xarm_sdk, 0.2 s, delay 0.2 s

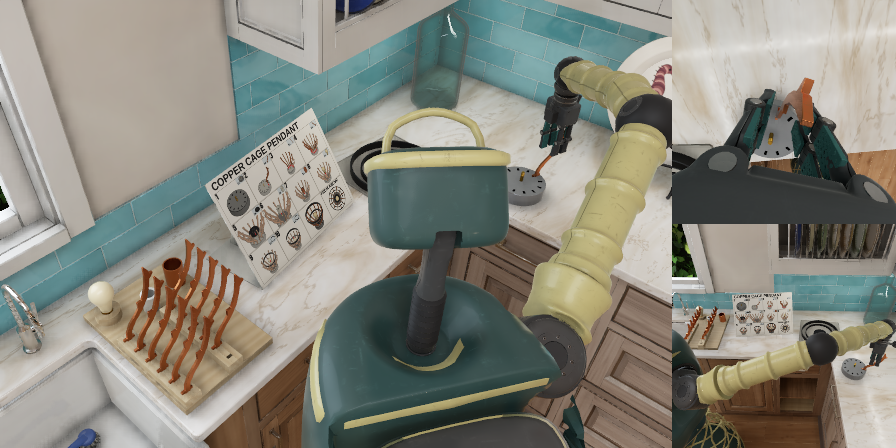R 836 -727 142, 1 -5 -100, -98 -22 0, 34. Base. Camera -445 258 1143, 72 -19 -66, -24 -97 1
arm.set_servo_cartesian([836.3, -727.0, 141.7, 180.0, -2.9, -77.4])
arm.set_gripper_position(258)
base.move(0.0, 0.0, 0.0)

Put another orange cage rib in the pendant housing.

arm.set_servo_cartesian([810.1, -640.0, 168.1, 179.7, -2.8, -75.1])
